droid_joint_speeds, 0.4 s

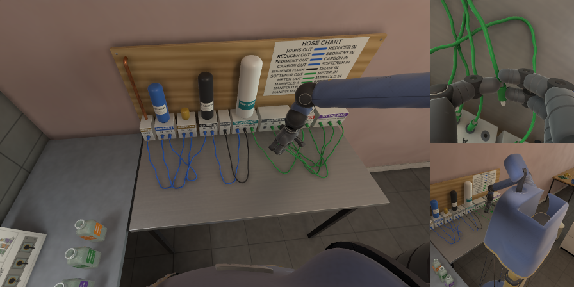R joints 85 60 -114 109 -62 -20 22, 674 -444 99, 15 -8 -99, -40 91 -13, 2, tips 0 -15 158, 15 4 160, -15 15 161. Torso joints 931. Base. Head -9 51. Camera 131 -22 891, 62 -9 -78, -16 -99 -1

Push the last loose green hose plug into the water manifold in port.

[-0.04, -0.43, 0.15, -0.37, -0.39, 0.05, 1.36, 1.00, 0.000, 0.000, 0.000, 0.000, 0.000, 0.000, 0.000, 0.000, 0.000, -0.001, 0.000, 0.000, 0.000, 0.00, 0.00]
